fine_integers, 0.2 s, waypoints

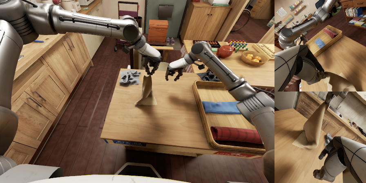R 670 -185 123, -1 0 -100, 3 100 0, 20, tips 14 26 134, 16 77 136, 6 47 80, -11 44 71. L 577 -35 253, 1 0 -100, 7 100 0, 0, tips 17 -41 134, 18 -56 135, 7 -48 68, -11 -47 60. Base. Camera 133 4 638, 63 4 -78, 7 -100 0
67020,-18486,12282,-520,-31359,-12,2015,1441,2550,13448,1647,7694,13582,630,4677,8041,-1069,4363,7110,57728,-3497,25312,1055,31342,-50,0,1702,-4145,13436,1789,-5585,13549,714,-4831,6796,-1085,-4692,6020,0,0,0

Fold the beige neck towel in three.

67354,-18723,12268,-108,-31352,-18,2050,1435,2554,13451,1571,7789,13564,616,4672,8046,-1068,4371,7111,55974,-3777,24428,1468,31338,-45,18,2188,-7967,11448,2609,-1943,11358,715,-4807,6770,-1084,-4699,6022,2,-4,1
